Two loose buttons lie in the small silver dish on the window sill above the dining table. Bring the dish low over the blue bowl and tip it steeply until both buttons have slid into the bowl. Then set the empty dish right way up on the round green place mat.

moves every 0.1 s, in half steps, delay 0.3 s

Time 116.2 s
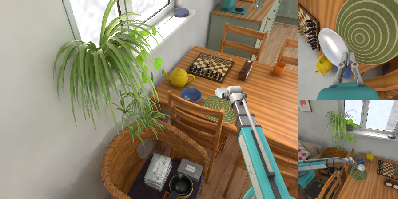C544 R607765518502582557497557418002e604724465

R500554500e501544506
R500552500e501544504
R500552500e500542502
R500550500e500542500
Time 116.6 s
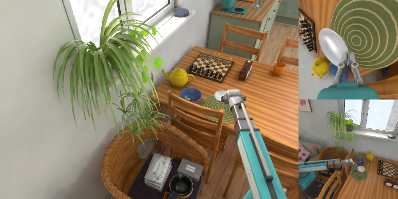C544 R607773518502583556497556417002e604732465

R500552500e500542500
R500550498e500542500
R500542500e501542496
R500528500e501532494
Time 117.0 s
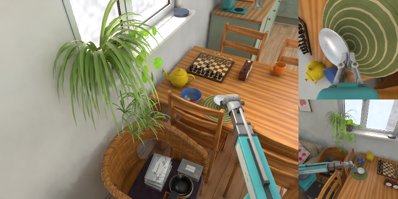C544 R607783518502583556497556417002e605742466

hold
hold
hold
hold
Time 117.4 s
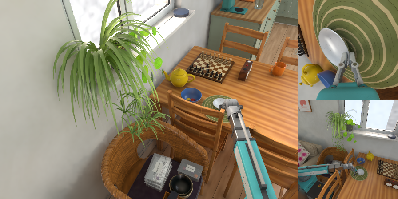C544 R607791518502582557497557418002e604751465

R500500500500500500510
R500500500500500500508
hold
hold
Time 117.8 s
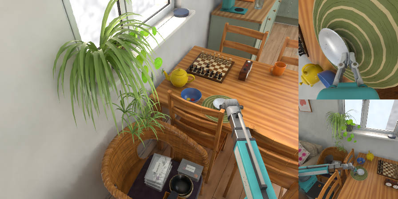C544 R607791518502582557497557418002e604751465

hold
R501496496506500499500
R501490492510500500534
R500484488514500499500
R499482486516500499500
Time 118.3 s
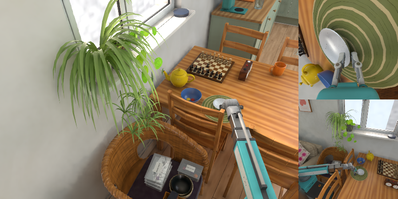C544 R607791518502582557497557418014e604751465

R498488490510500500500
R499496496
hold
hold
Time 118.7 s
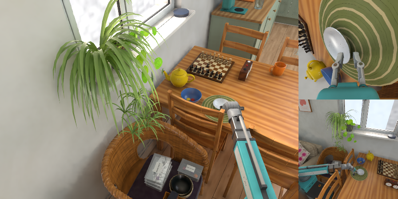C544 R607788516503576565497565424025e604751459

hold
hold
R500496500
R500486500e500488500
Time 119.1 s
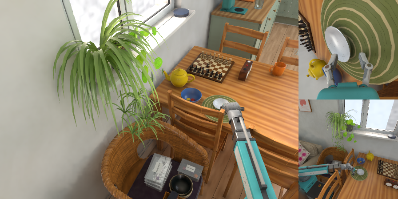C544 R607787515502575566497566425048e604751458

R500470500e500472500
R500456500e500460498
R500446500e499456496
R500442500e499456494
R500444500e499458496
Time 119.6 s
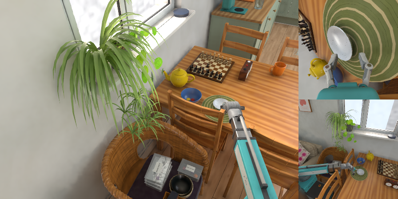C544 R607784515502575566497566425048e604748458

R500448500e500458498
R500450500e500458500
R500456500e500458502
R500470500e501466504
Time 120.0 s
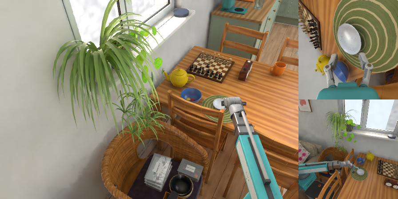C544 R607773515503574567497567426048e604737457

hold
hold
hold
hold
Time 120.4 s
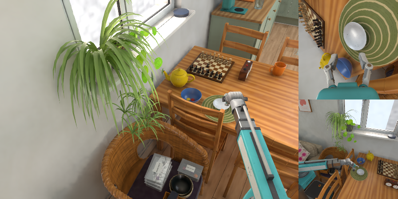C544 R607765515502575566497566425048e604728458

hold
hold
hold
hold
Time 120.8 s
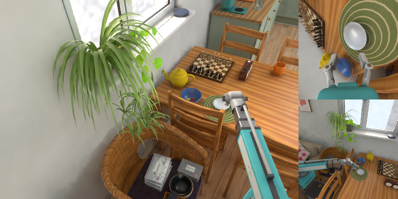C544 R607765515502575566497566425048e604728458

hold
hold
hold
hold
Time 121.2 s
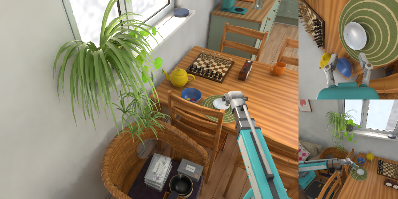C544 R607765515502575566497566425048e604728458

hold
hold
hold
hold
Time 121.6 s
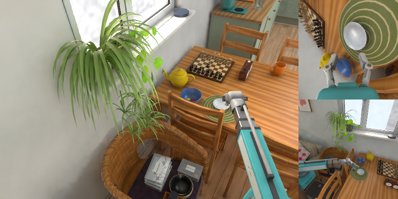C544 R607765515502575566497566425048e604728458

done
